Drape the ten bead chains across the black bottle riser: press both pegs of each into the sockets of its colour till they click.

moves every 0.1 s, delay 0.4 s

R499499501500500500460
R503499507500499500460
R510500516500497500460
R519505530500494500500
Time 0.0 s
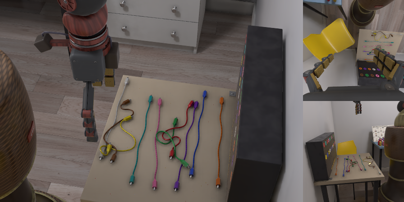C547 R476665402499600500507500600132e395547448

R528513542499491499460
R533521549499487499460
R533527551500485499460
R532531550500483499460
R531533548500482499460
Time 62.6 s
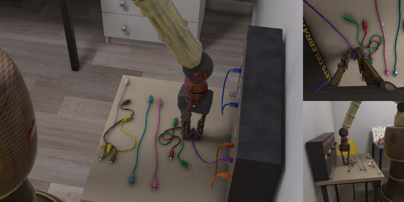C547 R531773477500600501406500533024e471616470

hold
hold
hold
hold
hold
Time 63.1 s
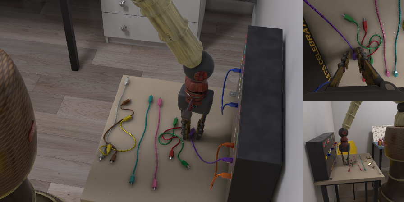C547 R531773477500600501406499533024e471617470

hold
hold
hold
hold
hold
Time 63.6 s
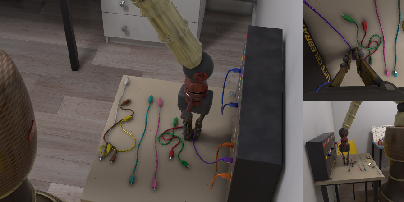C547 R531773477500600501406499534012e471617470

hold
R500488499500503499500
R500475497500509499500
R500461494501522499500
R499455491501535500500
R501456488501541500500
R502462486500542500500
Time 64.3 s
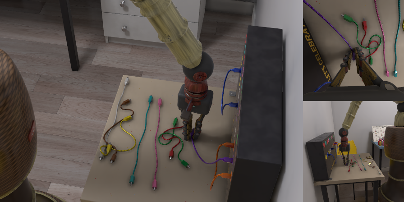C547 R531772477500600501406500535012e471616470

R502466485500542501500
R503466485501543501500
R506464484501543500500
R511464483500541500500
R522472483500531500500
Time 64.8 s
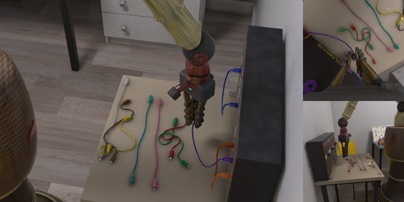C547 R532752472503600501442501581012e464601466

R532483486500520500500
R531493490500510500500
R521497494
R509498497
hold
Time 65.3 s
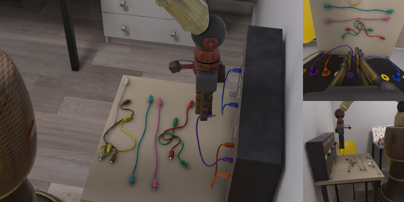C547 R538735464503600500509500600012e460592462

hold
R498498499500500500500
hold
hold
hold
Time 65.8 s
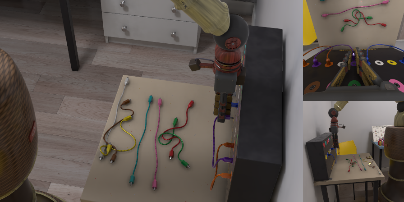C547 R548734462503600500518500598012e464596461

hold
hold
hold
hold
hold
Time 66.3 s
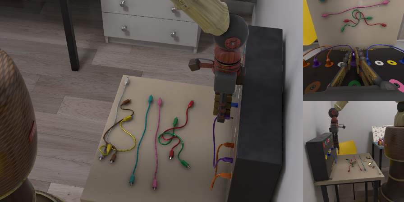C547 R548734462502600499518500598012e464597461

hold
R502498499
R504498499
R506498498
R506498498
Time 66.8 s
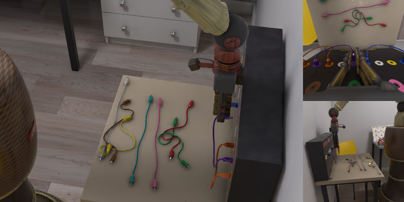C547 R548734462502600499518500598012e464597461

R507498497
R508497497
R510496497
R513495497
R512495497
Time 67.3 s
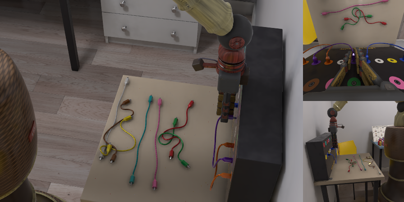C547 R550734461502600499518500598012e465598461

hold
R504496499
R499497499
hold
R499497499
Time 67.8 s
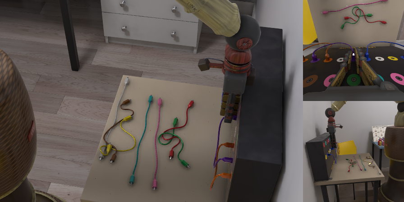C547 R553733461500600500518500598012e468602460

hold
hold
R499497499500500499512
hold
hold
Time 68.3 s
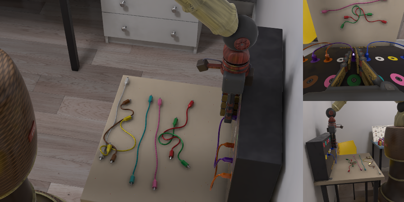C547 R552734461502600500518500598012e467600460

hold
hold
hold
R495494501
R489487503
R476483508500498500500
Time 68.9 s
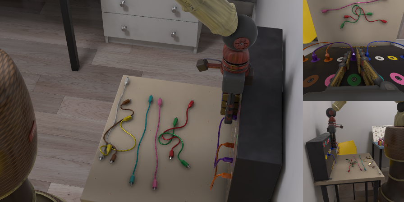C547 R553733461502600500518500598023e466599460

R459486515500495500500
R447493523500489500500
R444502528500483501500
R447510531500478501500
R451516534500474501500
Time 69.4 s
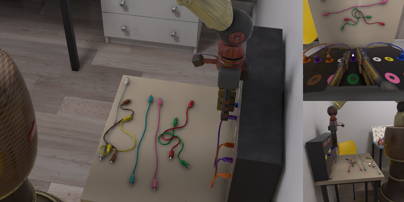C547 R550730462503600500518500598024e463594461

R454518537500471501500
R455519539500469501500
R456519540500469501500
R457520540500469501500
R458522540501470501500
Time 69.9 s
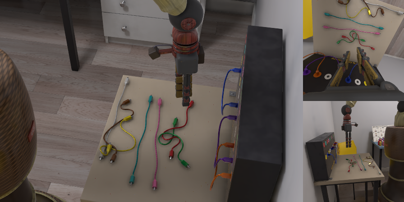C547 R521732478503600500484501599024e450583469

R460524540501472501500
R462527538501475500500
R465533535501479500500
R472535528501484500500
R481535518501491500500
